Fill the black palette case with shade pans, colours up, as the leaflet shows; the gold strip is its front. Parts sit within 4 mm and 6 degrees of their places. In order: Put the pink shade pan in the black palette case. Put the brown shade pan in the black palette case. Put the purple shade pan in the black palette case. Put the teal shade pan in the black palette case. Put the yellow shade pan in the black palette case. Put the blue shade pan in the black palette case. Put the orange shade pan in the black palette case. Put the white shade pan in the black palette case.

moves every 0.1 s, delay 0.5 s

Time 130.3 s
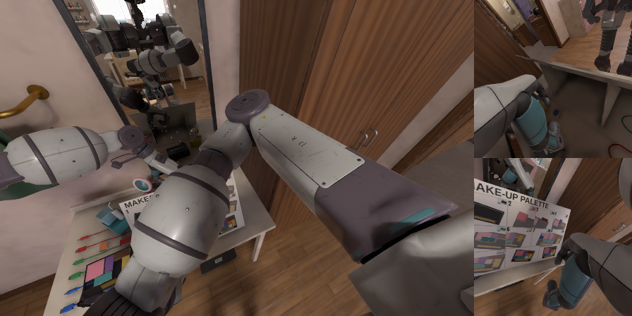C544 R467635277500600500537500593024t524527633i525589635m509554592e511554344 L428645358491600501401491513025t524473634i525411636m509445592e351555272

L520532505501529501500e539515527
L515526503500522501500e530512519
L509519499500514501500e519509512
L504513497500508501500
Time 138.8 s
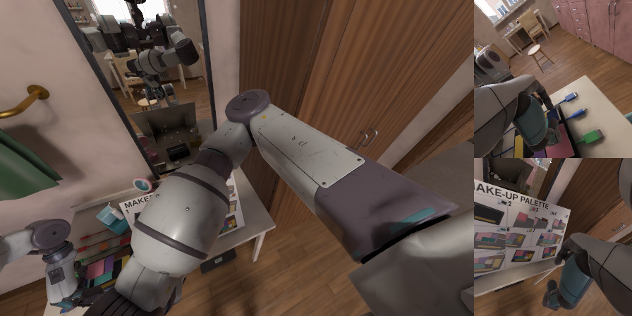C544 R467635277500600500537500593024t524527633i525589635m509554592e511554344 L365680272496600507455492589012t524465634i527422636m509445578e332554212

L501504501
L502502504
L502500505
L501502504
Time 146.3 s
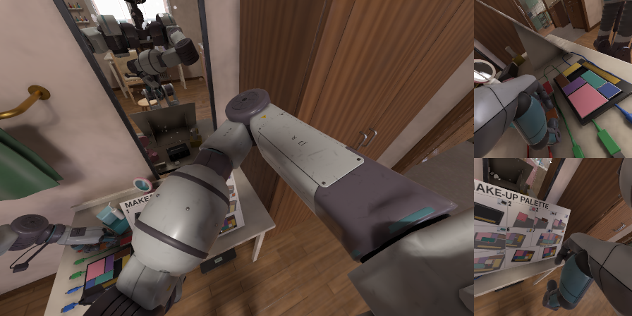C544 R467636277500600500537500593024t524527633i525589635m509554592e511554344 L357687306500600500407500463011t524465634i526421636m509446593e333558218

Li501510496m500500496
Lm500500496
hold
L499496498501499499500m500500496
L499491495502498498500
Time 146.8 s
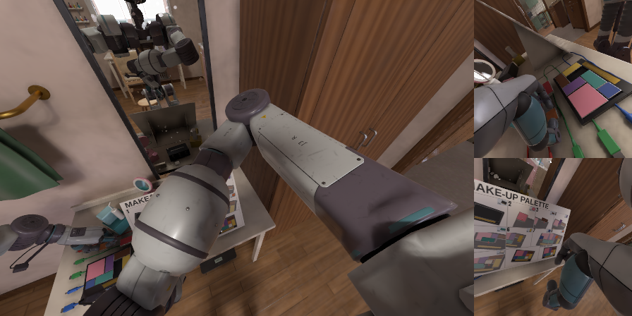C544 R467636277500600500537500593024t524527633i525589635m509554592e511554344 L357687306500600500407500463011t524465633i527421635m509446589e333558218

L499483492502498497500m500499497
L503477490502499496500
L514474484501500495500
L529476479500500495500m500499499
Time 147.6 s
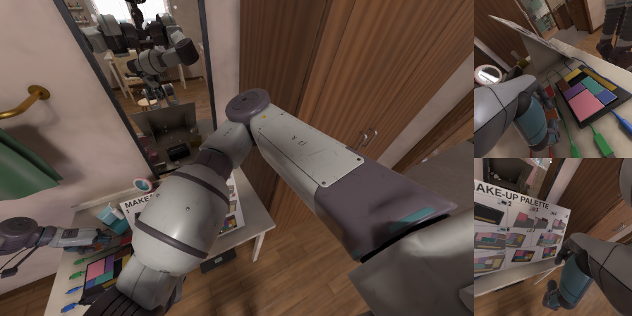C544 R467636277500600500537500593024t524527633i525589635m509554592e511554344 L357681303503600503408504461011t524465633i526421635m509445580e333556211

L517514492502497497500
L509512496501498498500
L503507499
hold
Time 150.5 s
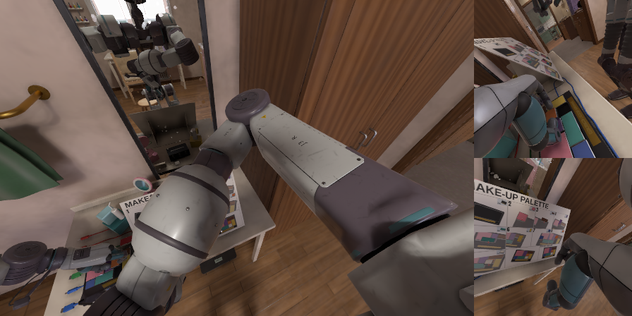C544 R467636277500600500537500593024t524527633i525589635m509554592e511554344 L381684290512599504410512459012t524464633i526421636m509444579e333554203

Lt500502500i499496500m500501503
Lt500501500m500501508
Li500499499m500502509
Lm500500508
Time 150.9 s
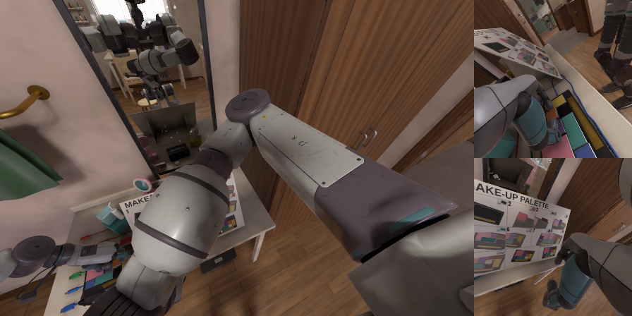C544 R467636277500600500537500593024t524527633i525589635m509554592e511554344 L381684290504600500409503458012t524465633i526421636m509444579e332554204

Lm500500506
hold
hold
L500492500t500504500i500496500
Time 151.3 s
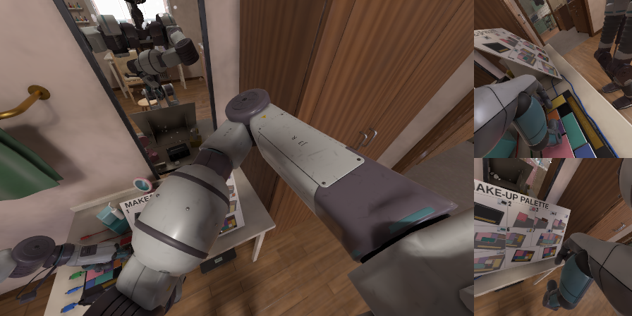C544 R467636277500600500537500593024t524527633i525589635m509554592e511554344 L381684290504600501409504458016t524467633i525417636m509445583e332554204

L500483499t500506501i499493500m500500501
L500471499t500505500
L501462499
L503451501t500501500
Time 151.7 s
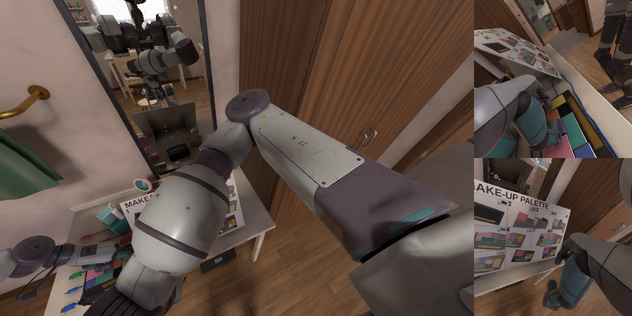C544 R467636277500600500537500593024t524527633i525589635m509554592e511554344 L381684290504600501409504458015t524467633i526417635m509446592e333554204

L505444502
L508440506500499500500
L510440509
L513441512
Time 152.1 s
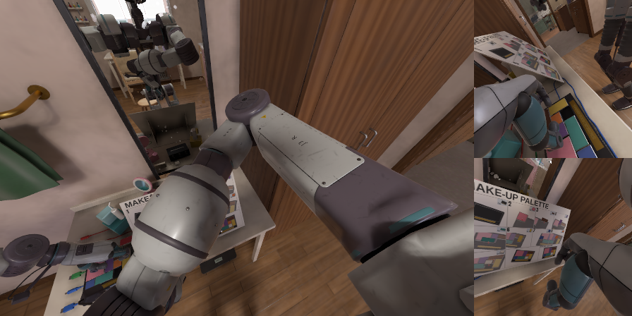C544 R467636277500600500537500593024t524527633i525589635m509554592e511554344 L381677290504600501409503458024t524472633i525411635m509446593e333552200

L515441516500499500500
L518443521500499501500
L521446525500499502500
L524452531500500502500
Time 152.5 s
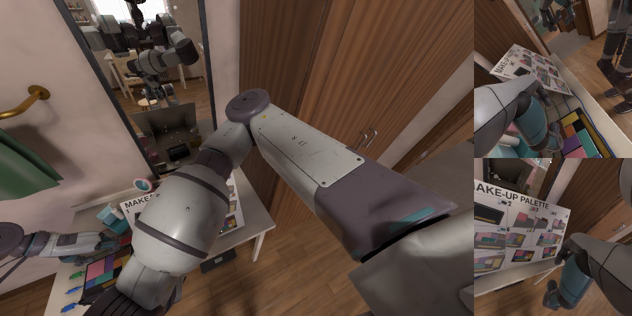C544 R467636277500600500537500593024t524527633i525589635m509554592e511554344 L383655291503600501409503458025t524473633i525410635m509446593e334546188

L527457536501500502500
L529466542501500502500e494497546
L530475547502500503500
L530483554503500503500
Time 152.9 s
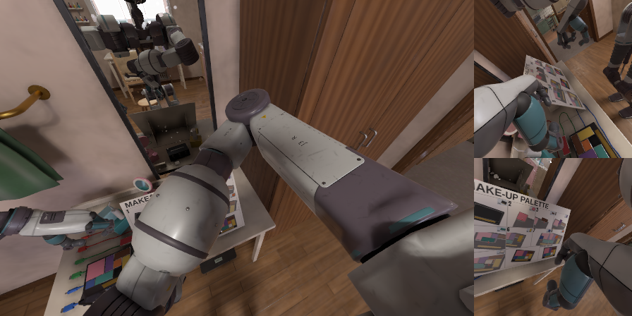C544 R467636277500600500537500593024t524527633i525589635m509554592e511554344 L389630297502600502410502456025t524473633i525410635m509446593e334544185

L530492557503501503500
L527506556502501503500e507497567
L524513557502500503500
L520520556503500504500
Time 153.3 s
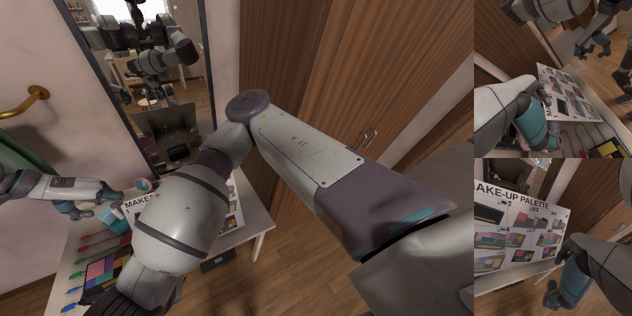C544 R467636277500600500537500593024t524527633i525589635m509554592e511554344 L399612311498600503410499456025t524473633i525410635m509446593e332543199

L517527555503500503500
L513533553503499503500e518509552
L508538552502499503500e519510549
L504541550502499503500e520514545
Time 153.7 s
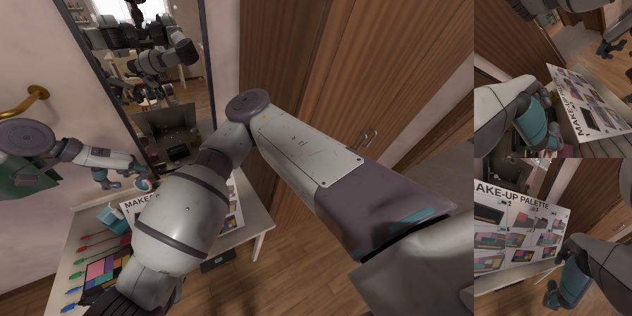C544 R467636277500600500537500593024t524527633i525589635m509554592e511554344 L411608334493600505410496457025t524473633i525410635m509446593e333542227

L502546548502498502500e521519541
L499545546502498502500e522520537
L497548543502498502500e524523535
L495552541501498502500e525527532
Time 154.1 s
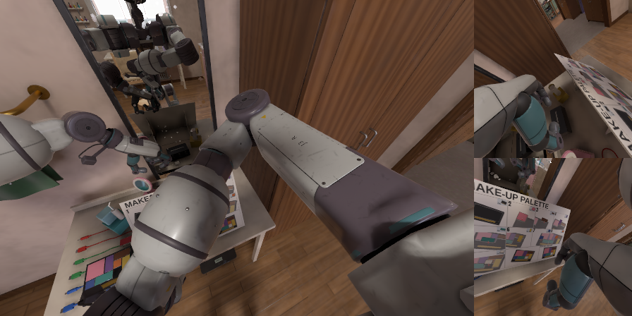C544 R467636277500600500537500593024t524527633i525589635m509554592e511554344 L419618358489599507410493456025t524473633i525410635m509446593e340544252

L493552540501497502500e527529530
L492553537e527531527
L491552532502498500500e526532522
L491545523
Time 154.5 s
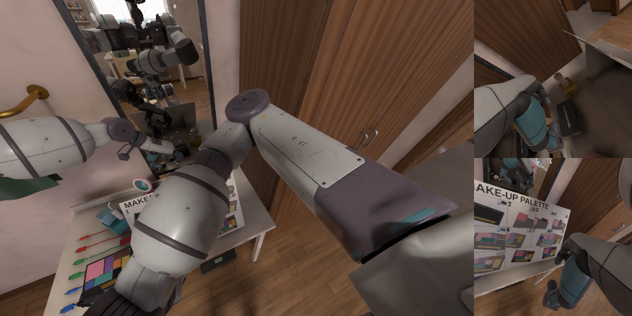C544 R467635277500600501537500593024t524527633i525589635m509554592e511554344 L420635378486599508412491454025t524473633i525410635m509446593e349550270

L492534515502499499500
L494523507
L495517502
L497508501501500500500
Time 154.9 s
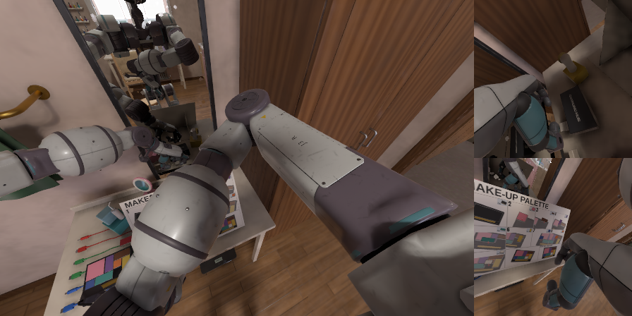C544 R467635277500600501537500593024t524527633i525589635m509554592e511554344 L418656395484598506413489451025t524473633i525410635m509446593e361562285

L499504500
hold
hold
hold
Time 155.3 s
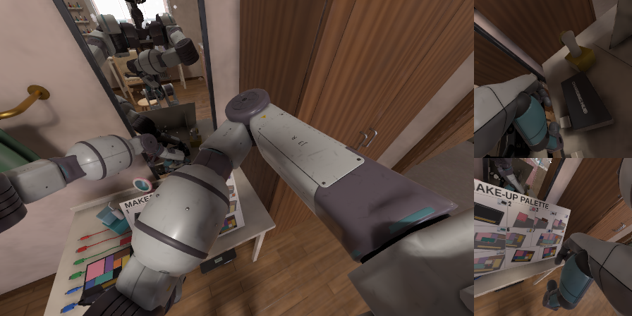C544 R467636277500600500537500593024t524527633i525589635m509554592e511554344 L415671403486599507414491450025t524473633i525410635m509446593e368573289

hold
L501506500499500501500
L502513501499500502500
L503521501498500503500
L501525501498500503500e512508509
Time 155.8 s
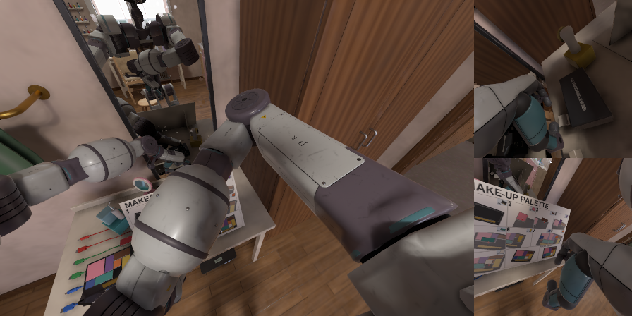C544 R467636277500600500537500593024t524527633i525589635m509554592e511554344 L415673403486599508414491450025t524473633i525410635m509446593e369574289

L500525501e512509508
L498521501500500501500
L498514501
L499510500
L499505500
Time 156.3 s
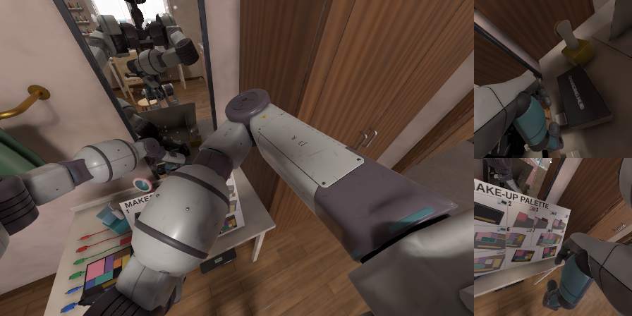C544 R467636277500600500537500593024t524527633i525589635m509554592e511554344 L415678403483598506414488450025t524473633i525410635m509446593e371577291

hold
hold
hold
L499500499501500498500t500497500i500503500
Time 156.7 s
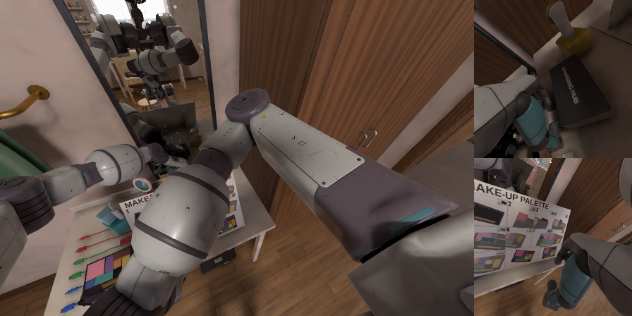C544 R467636277500600500537500593024t524527633i525589635m509554592e511554344 L415686404482598505414487450025t524473633i525410635m509446593e376581293

L499499499503500496500t500498500i500502500m500500499
Lt500495499i500505499m500500497
Lt500492498i501507498m500501496
Lt500499500i500502500m500500501
Lt500499501i500503501
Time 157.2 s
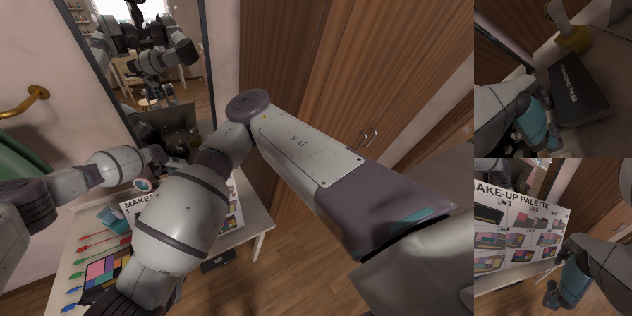C544 R467636277500600500537500593024t524527633i525589635m509554592e511554344 L415688404482598505414487450025t524473633i525410635m509446593e376581293

Lt500500501i500503501
Lt500497501i500504501
Lt500496500i501504500
Lt500496500i501505500
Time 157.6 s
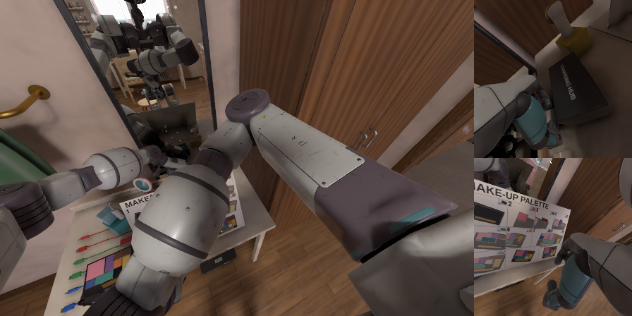C544 R467636277500600500537500593024t524527633i525589635m509554592e511554344 L415687404485599508414491450014t524466632i526417634m509446590e375583291

Lt500500499i500501499
L500500500t500497498i500505498m500500498
Lt501493496i501508496m500501496
Lt501491496i502508496
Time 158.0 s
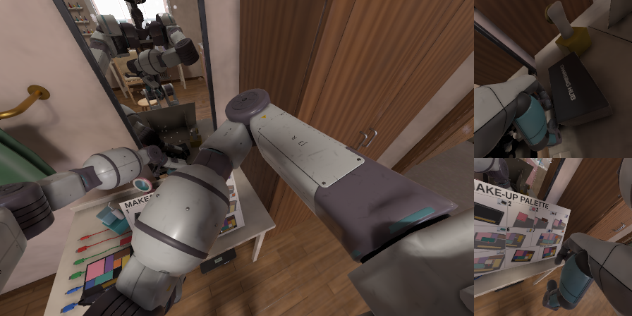C544 R467636277500600500537500593024t524527633i525589635m509554592e511554344 L415687404485599508414491450012t524466634i526420635m509446593e375583291

Lt501490496i502510496m500500496
Lm500500496
Lm500500496
Lm500500496
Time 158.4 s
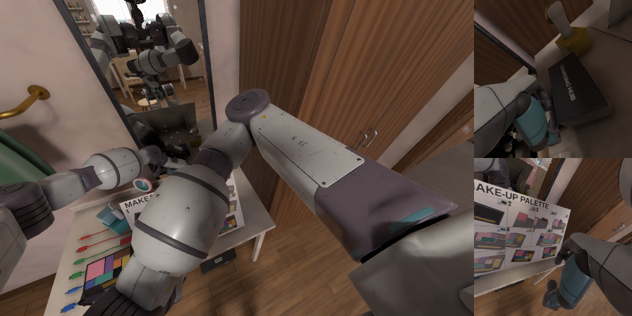C544 R467636277500600500537500593024t524527633i525589635m509554592e511554344 L415687404485599508414491450011t524465633i526421635m509446591e375583291

L500499500
L501495501m500500496
L502489502500499499500
L504480503500497499500
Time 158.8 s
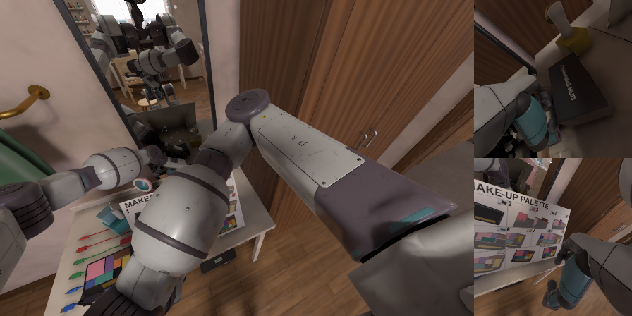C544 R467636277500600500537500593024t524527633i525589635m509554592e511554344 L415687404485599508414491450011t525465633i527421635m509446586e375583291

L505471502501496500500m500498498
L505460499501496501500e483470497
L504453494501497501500e479465493
L502448487502500501500e475464486
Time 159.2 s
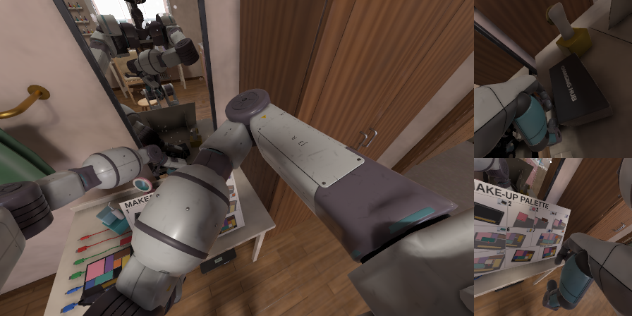C544 R467636277500600500537500593024t524527633i525589635m509554592e511554344 L415686404485599508414491450011t525465633i527421635m509446581e374582291

L499446480503502501500e472464479
L496446472503504501500e470466473
L494448466503506501500e470470468
L493451461503508502500e470474463
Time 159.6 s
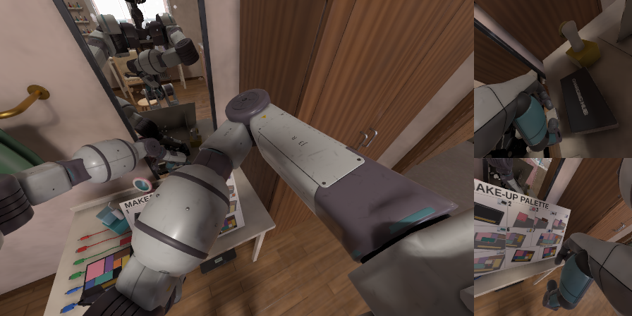C544 R467635277500600500537500593024t524527633i525589635m509554592e511554344 L417672404484598508417491445012t525465633i527421635m509445579e370574290

L491452459503510502500e472478461
L491456455502512501500e474482458
L490458453502514501500e476484456
L490461450502515501500e478486454
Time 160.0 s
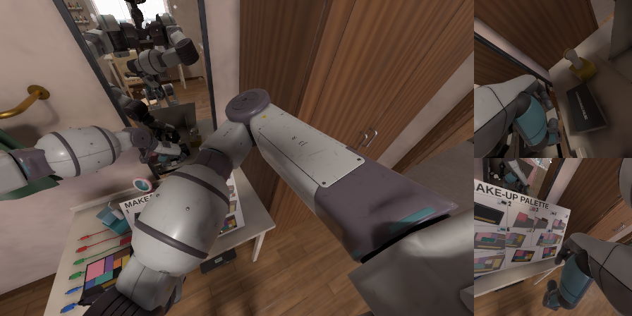C544 R467635277500600500537500593024t524527633i525589635m509554592e511554344 L416650395482597514415492448012t525465633i527421635m509444579e358559282

L490465447501516501500e480490453
L490467446500518501500e483492453
L490470444500520500500e486493453
L490475443500521500500e488495453
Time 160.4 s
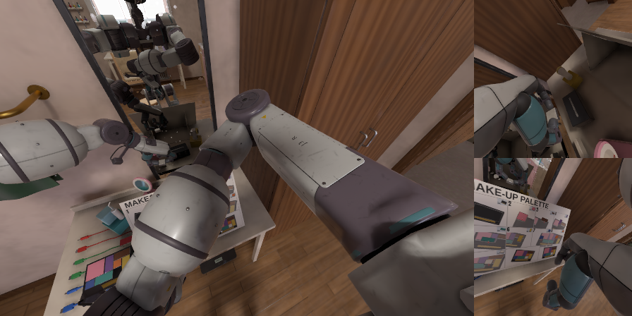C544 R467635277500600500537500593024t524527633i525589635m509554592e511554344 L413630377482596523408492461012t525465633i527421635m509444579e346549265

L490482441499522500500e490497455
L489491440498523500500e493500458
L488498441498524500500e495501459
L487509443498524500500e497502463
